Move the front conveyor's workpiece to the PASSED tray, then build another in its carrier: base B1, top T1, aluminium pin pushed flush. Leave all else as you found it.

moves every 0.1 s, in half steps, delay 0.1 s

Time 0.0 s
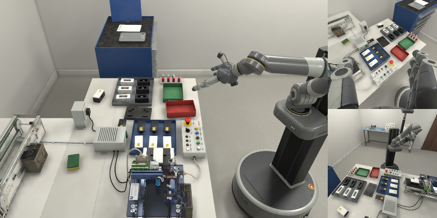C540 R554692531439563548565505576152t500408676i530590678m500590678r470590678e694662501

hold
R500496500
R500484500e500486500
R500470500e500470500
R500460502e500460500
R500452502e499458502
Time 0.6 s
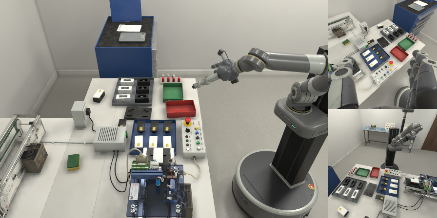C540 R554688531439563548565505576152t500408676i530590678m500590678r470590678e694659501

R500450500e499458502
R500456500e498460500
R500462500e500460500
R500462500e500460500
R500462500e500460500
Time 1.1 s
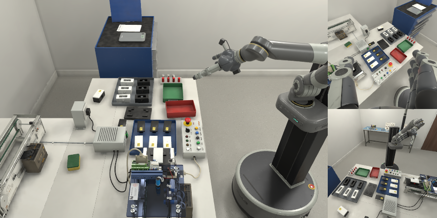C540 R554675531439563548565505576152t500408676i530590678m500590678r470590678e693648502

R500464500e500462498
R500462500e500462498
R500460502e500460500
R500458502e500460500
R500464500e500460500
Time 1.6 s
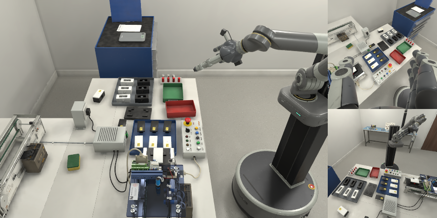C540 R554664532439563548565505576152t500408676i530590678m500590678r470590678e693636502

R500476500e501464498
hold
hold
hold
hold
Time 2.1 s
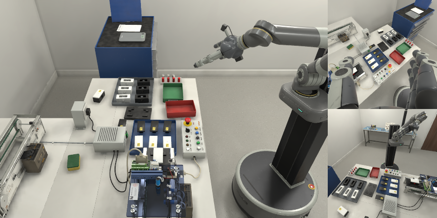C540 R554660531439563548565505576152t500408676i530590678m500590678r470590678e694630501

hold
B502500496
B509500486
B518500471
R492502502 B527499457
B534498445
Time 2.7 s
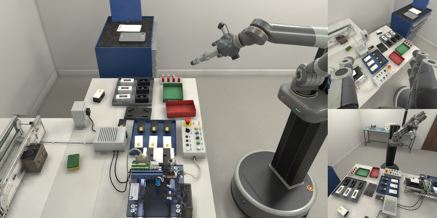C540 R549660537441563550568505573152t500408676i530590678m500590678r470590678e687630501

R497500505 B540498437
B543497433
B543497430
B542497433
B539498439
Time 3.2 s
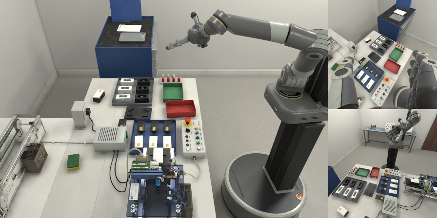C540 R524660572455563563584505554152t500408676i530590678m500590678r470590678e650630503

B534498448
B526499458
R502498500 B517499473
B508499488
R505498495 B507500498
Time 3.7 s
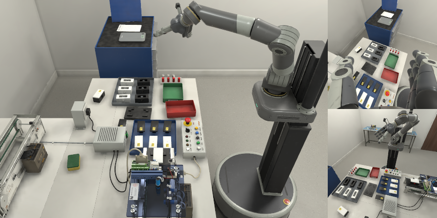C540 R512660602468564570592505538152t500408676i530590678m500590678r470590678e623630511

R503498495 B516500501
B529500500
B541500501
B550500503
B557500503
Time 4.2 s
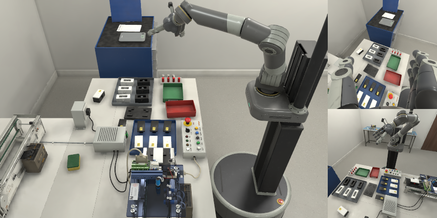C540 R500660603468563570592505538152t500408676i530590678m500590678r470590678e611630512

B560500503
B561500503
B558500503
B552500502
B543500501
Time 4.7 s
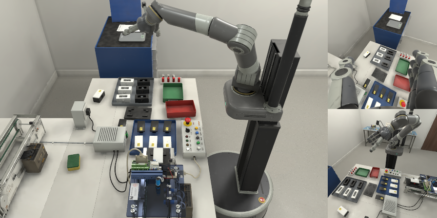C540 R467660604467563570592505539152t500408676i530590678m500590678r470590678e579630514

B532500501
B519500501
hold
hold
hold
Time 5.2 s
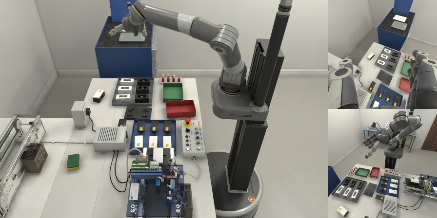C540 R452660604467563570592505539152t500408676i530590678m500590678r470590678e564630515

hold
hold
hold
hold
hold
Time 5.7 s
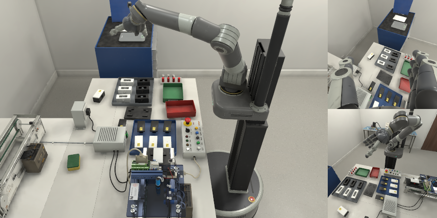C540 R453660605467563570592505539152t500408676i530590678m500590678r470590678e564630515

R488510484498490499500t500501500i500499500m500499500r500499500
R476522469495480495500t500510500i500490500m500490500r500490500
R465530457490474494500t500512500i500488500m500488500r500488500
R457536451490468494500t500510499i500489499m500489499r500489499
R458540446490464494500t500508499i500490499m500490499r500490499
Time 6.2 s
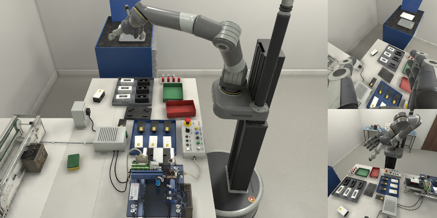C540 R448664598460567563586504550141t500416677i530581679m500581679r470581679e566627518

R462540443490462492500t500507500i500489500m500489500r500489500
R464540445490462492500t500506500i500488500m500488500r500488500
R467540446492462494500t500507500i500488500m500488500r500488500
R470540445492462494500t500508499i500488500m500488500r500488500
R474540444494462493500t500508499i500488500m500488500r500488500
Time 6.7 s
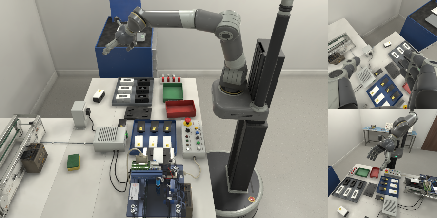C540 R436675583447574541564503577113t500427676i530563678m500563678r470563678e568620528

R479540445494462493500t500509499i500488500m500488500r500488500
R483542445494462493500t500510500i500488500m500488500r500488500
R487540446497462495500t500511500i500495500m500495500r500495500
R491542447497462495500t500511500i500496500m500496500r500496500
R496542448497462495500t500511500
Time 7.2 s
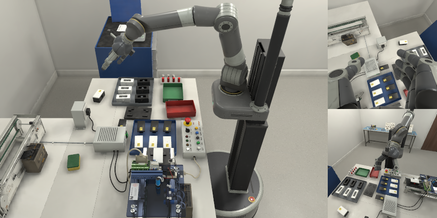C540 R430687567442579519534502594084t500440676i530547678m500547678r470547678e567617539

R498542449499462494500t500510500i500498500m500498500r500498500
R502542448499462496500t500506500i500495500m500495500r500495500
R506542449499460496500t500502500i500499500m500499500r500499500
R513542450499460496500t500506500i500497500m500497500r500497500
R515542451498462499500t500502500i500501500m500501500r500501500
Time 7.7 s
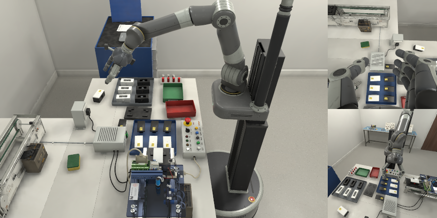C540 R430699551443582497498502600069t500451676i530543678m500543678r470543678e564615546

R521544450500462498500
R525544451500462498500i500502500m500502500
R530544452498462500500r500501500
R532542453498462500500
R536542452498462500500
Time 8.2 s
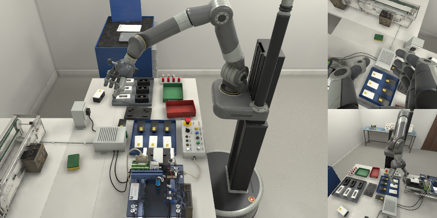C540 R436711537449583478462502593067t500453676i530544678m500544678r470544678e562615552

R540544453499462502500
R545544454499462502500
R549542455497462503500
R553544454497462503500
R555544456497462503500
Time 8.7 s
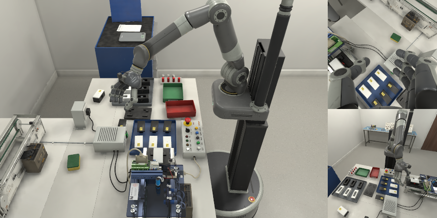C540 R448723523458582460431501573068t500453676i530544678m500544678r470544678e561615556

R562544456494462501500
R566544457494462501500
R568542459493462504500
R571542460493462504500
R575542461492462502500
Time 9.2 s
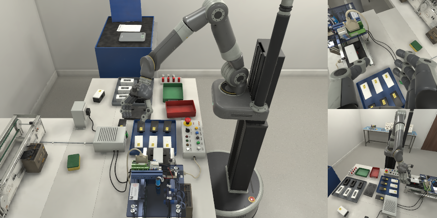C540 R465735511473578444410501544068t500453676i530544678m500544678r470544678e558616559

R579544460490464502500
R581544460490464502500
R581540462490464500500e475514492
R567532472492472500500e477512491
R545522481494480499500
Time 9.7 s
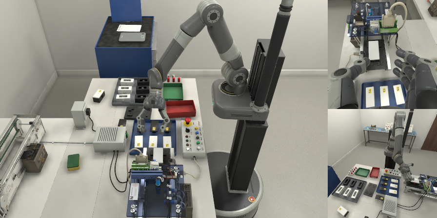C540 R490748499495572431400500508068t500453676i530544678m500544678r470544678e551619558

R522510491
hold
R502500500
hold
R500502498502500500500
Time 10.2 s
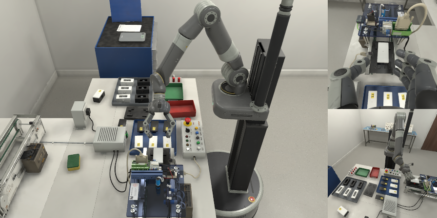C540 R494750497499571429400500501068t500453676i530544678m500544678r470544678e550620558

R498510484510500500500
R496522468518500500500
R497538451525500500500
R495552444525500502500
R497564443517500502500
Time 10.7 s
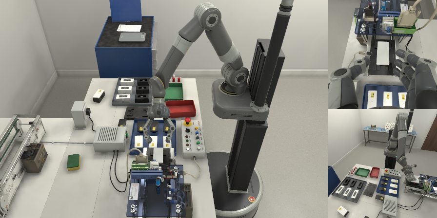C540 R494755490500579438400501501068t500453676i530544678m500544678r470544678e549621552

R498568449
R499556463
R501536477
R502514489
R501504498
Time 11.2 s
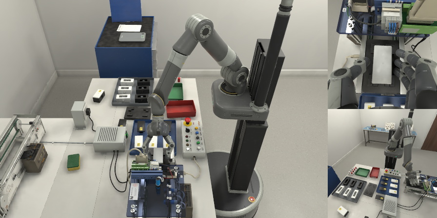C540 R493771478500583445400500501068t500453676i530544678m500544678r470544678e540630542

hold
Rt500504500i500496500m500496500r500496500
Rt500512500i500488500m500488500r500488500
Rt500512500i500488500m500488500r500488500
Rt500511500i500489500m500489500r500490500
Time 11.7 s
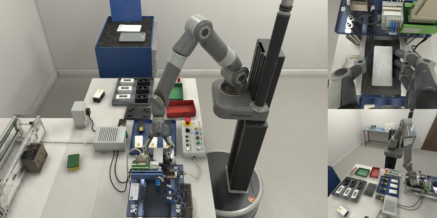C540 R493771478499583444400500501060t500457676i530540678m500540678r470540678e540630542

Rt500506498i500497499m500497499r500497499
Rt500514496i500495498m500494498r500493498
Rt500524492i500490497m500489497r500488497
Rt500526491i500488497m500487496r500486496
R500496500t500528491i500486497m500484496r500483496
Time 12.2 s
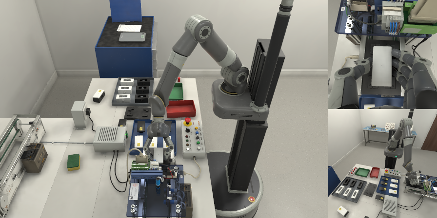C540 R493771478499583444400500501045t500466675i530532677m500533678r470534678e540630542

R500484500t500527491i500485497m500483496
R500466500
R500452502
R500444502
R498450500
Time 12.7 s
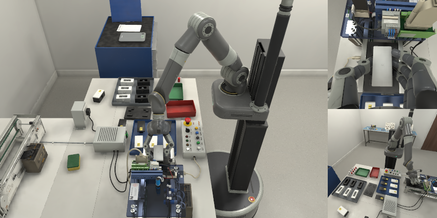C540 R493765478499583444400500501043t500466675i530532678m500533678r470533678e544626543

R500464500t500526491i500486496m500484496
R500482500
hold
Rt500525492i500487497m500485496r500484496
hold
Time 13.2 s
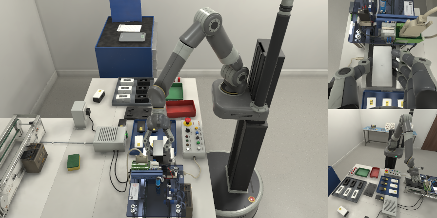C540 R493757478499583444400500501044t500466675i530532678m500533678r470533678e549623544

R501498506500502500500
R501502529500506500500
R497504556500508500500
R497508583500512500500
R498512601500516500500
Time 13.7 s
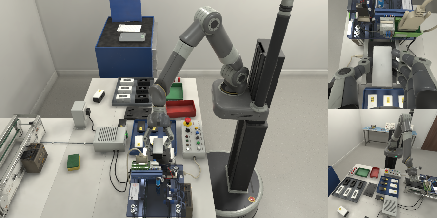C540 R493758484497583444400500505044t500466675i530532678m500533678r470533678e549622547

R499512607500518500500e505492536
R499512607500518500500e504494532
R503514606500516498500
R503514606500516498500
R503512606500516500500
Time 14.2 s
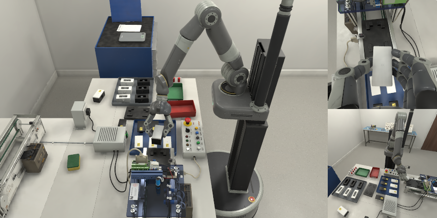C540 R492762513488583445402500521044t500466675i530532678m500533678r470533678e550619558

R505512606502516500500
R507512605502518500500
R509514607500518500500
R509514607500516500500
R511512606502516500500
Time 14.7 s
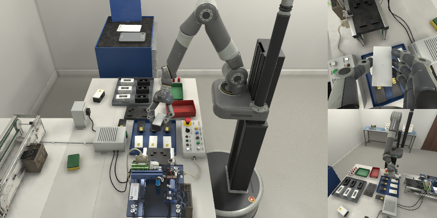C540 R493766543479583448407500537044t500466675i530532678m500533678r470533678e549619569

R513512604502518500500
R515514605500518498500
R515514605500516498500
R515512605502516500500
R519512604502518500500e490514537
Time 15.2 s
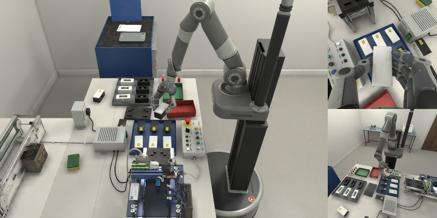C540 R497770572471583451414500552044t500466675i530532678m500533678r470533678e546622581

R519512604500518500500
R521514604500516500500
R521512604502516500500
R523512604502518500500
R525512603502518500500
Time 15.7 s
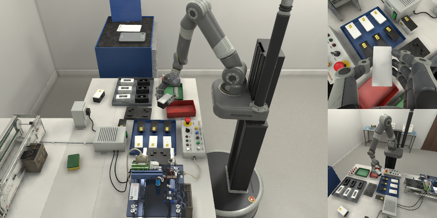C540 R502774602464583457424500565044t500466675i530532678m500533678r470533678e544626594

R527514603500516500500
R527512603500518500500
R529512602502518500500
R528510600502516500500
R531512602502516500500e500532549
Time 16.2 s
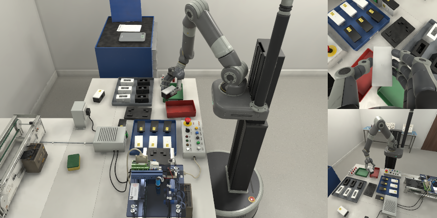C540 R509777631457583464436500577044t500466675i530532678m500533678r470533678e543633609

R531512602500518500500e500534549
R532512599500518500500
R533510595502516500500
R526508574502512500500
R518506551502510500500
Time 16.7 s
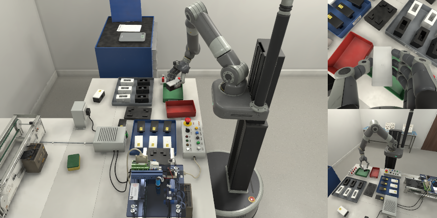C540 R518781659452583471448501586044t500466675i530532678m500533678r470533678e545642623

R510502524
hold
hold
hold
R500498500
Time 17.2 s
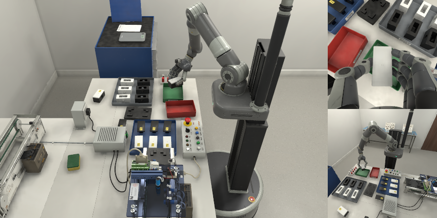C540 R520782665451583473452500588044t500466675i530532678m500533678r470533678e546645626

hold
R497508503499500502500
R489528507499502502500
R484552510499502502500
R484572510499502502500
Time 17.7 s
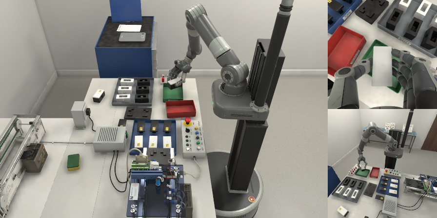C540 R519787667450582473453500588044t500466675i530532678m500533678r470533678e545648628

R490576509
R497564503500502502500e485554524
R500546500e489538515
R501530498
R500518500t500512497i500493498m500492498r500492498
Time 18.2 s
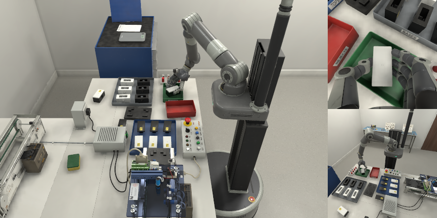C540 R516804668449581472454501589044t500466675i530532678m500533678r470533678e541663637

Rt500501500i500499500m500499500r500499500
Rt500499500i500502500m500502500r500502500
Rt500498500i500503500m500503500r500503500
Rt500497500i500504500m500504500r500504500
Rt500493500i500509500m500507500r500508500
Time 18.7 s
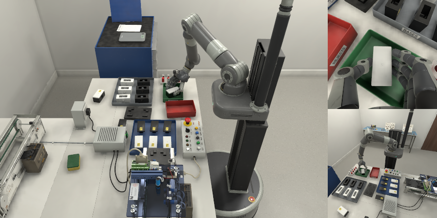C540 R516806668449581473454500589050t500462676i530534678m500536678r470536678e541664637

Rt500491500i500509500m500507500
Rt500493500
Rm500503500
hold
Rr500501500
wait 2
R500474500
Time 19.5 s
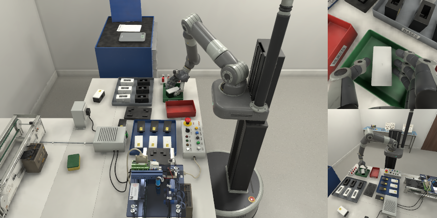C540 R516806668449581473454500589065t500454676i530543678m500543678r470543678e541664637

R500444500
R499420502
R491414506500502498500t500503500i500497500m500497500r500497500
R461440526501508494500t500505500
R431474545502516489500t500503500i500498500
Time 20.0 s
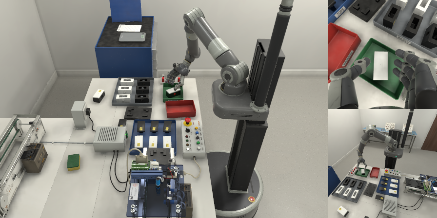C540 R516790669449582474455500589065t500455676i530543678m500543678r470543678e543652631

R413494556504518489500t500507500i500496500m500496500r500497500
R413496558504520489500t500500501i500499500m500499500r500499500
R415496557504520489500t500499500e449536475
R413496558506520490500i500501500m500501500r500501500e449542477
R411498556506520490500m500501500
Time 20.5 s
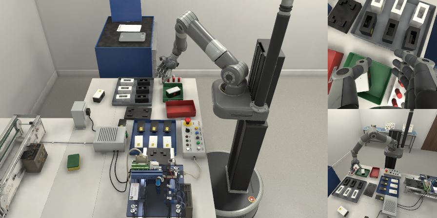C540 R494786683454587483470503595057t500459676i530539678m500539678r470540678e532657624

R415498557505522488500
R415498557505522488500
R418498555506520490500
R436498542504514493500
R456498529503510497500
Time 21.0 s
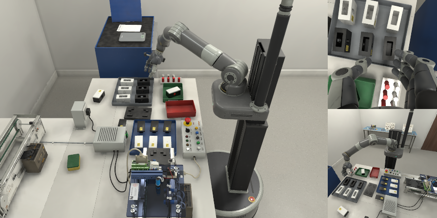C540 R471785699462592494489502599059t500457676i530540678m500540678r470540678e521672621

R477500516504506499500
hold
hold
hold
R492526500
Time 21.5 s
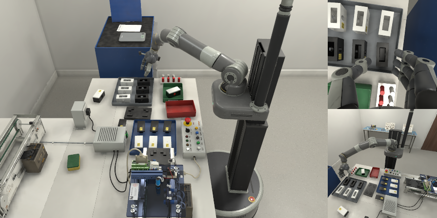C540 R465785703464593497494500600059t500457676i530540678m500540678r470540678e519677621

R481554498
R473576498
R468580497e492568508
R474564496e493558504
R483542498
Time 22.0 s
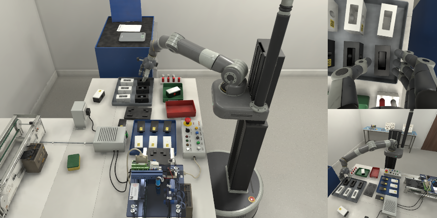C540 R459800703464593497494501600059t500457676i530540678m500540678r470541678e518690624

R494520499
hold
hold
Rt500504500i500496500m500496500r500496500
Rt500507500i500494500m500494500r500494500
